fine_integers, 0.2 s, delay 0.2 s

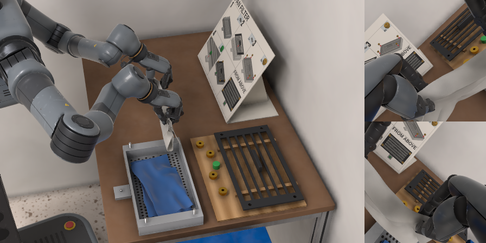R 457 -252 178, 5 0 -100, 99 -12 5, 1, tips 16 34 124, 24 52 125, 6 52 124, -14 43 56. L 496 -98 174, 2 0 -100, -94 34 -2, 1, tips 16 -35 124, 24 -52 125, 6 -52 125, -13 -48 121. Base. Camera -52 -1447 1307, 32 68 -66, 90 -43 -1
45738,-25169,17769,23275,20638,523,149,1610,3395,12421,2389,5187,12523,560,5201,12417,-1356,4274,5606,49576,-9810,17428,-17955,25520,-161,91,1604,-3467,12414,2387,-5177,12534,560,-5239,12500,-1261,-4763,12118,0,0,0

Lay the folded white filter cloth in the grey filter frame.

44034,-33786,17835,23353,20546,516,0,1825,5380,11750,2287,4174,12132,560,4558,12073,-1343,4259,5635,47960,-18292,17463,-17901,25446,-289,0,1865,-5430,11747,2287,-3970,12122,560,-4711,12246,-1311,-4805,12103,1,0,-2
